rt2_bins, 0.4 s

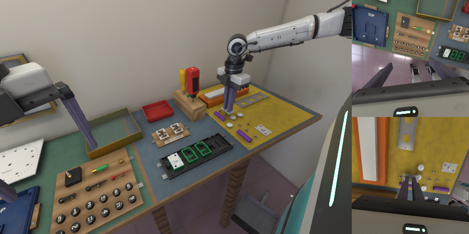R 419 -432 51, 0 1 -100, -93 37 1, 12. L 478 156 243, 0 0 -100, 0 -100 0, 128. Base. Camera 179 126 474, 56 -55 -62, -74 -66 -9

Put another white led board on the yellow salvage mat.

0 128 97 126 128 128 128 255 128 128 128 128 128 128 0 128 128 128
